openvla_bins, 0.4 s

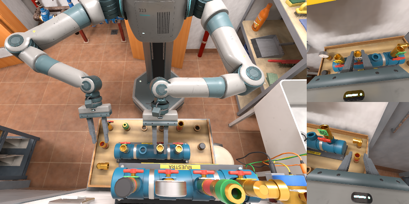R -243 175 711, 7 97 25, -100 7 2, 46. L 28 196 627, 1 96 28, -100 0 4, 28. Base. Camera 796, -4 -43 -90

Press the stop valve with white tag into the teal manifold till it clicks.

128 127 128 128 128 128 91 128 131 136 129 128 128 1 128 128 128
